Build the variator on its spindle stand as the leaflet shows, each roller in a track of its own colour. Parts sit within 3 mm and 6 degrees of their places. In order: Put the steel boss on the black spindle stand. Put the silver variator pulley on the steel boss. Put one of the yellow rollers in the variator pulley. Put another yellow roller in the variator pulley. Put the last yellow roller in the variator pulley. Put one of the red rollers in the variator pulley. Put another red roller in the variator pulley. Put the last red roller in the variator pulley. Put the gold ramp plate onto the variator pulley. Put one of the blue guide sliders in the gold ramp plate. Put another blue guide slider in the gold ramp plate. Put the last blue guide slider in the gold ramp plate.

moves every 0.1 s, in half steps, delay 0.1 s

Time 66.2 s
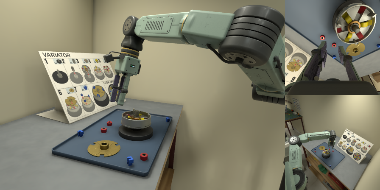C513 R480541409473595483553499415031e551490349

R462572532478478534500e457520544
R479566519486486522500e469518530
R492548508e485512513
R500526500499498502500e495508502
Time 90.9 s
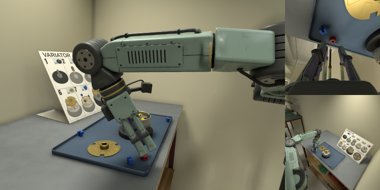C513 R505555359550586507485500599031e563497335

R500506500
R500510500
R500518500
R500520500
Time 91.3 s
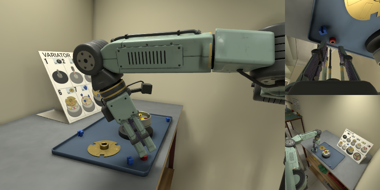C513 R505557359550587507485500599031e563498334

R502518501e499496502
R500512500e500488504
R500506500
hold
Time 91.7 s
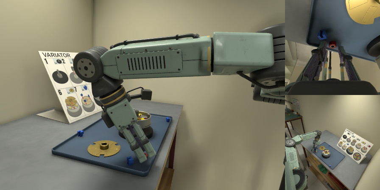C513 R505560359550586507485500599031e562497335

hold
R500500500500500500485
hold
hold
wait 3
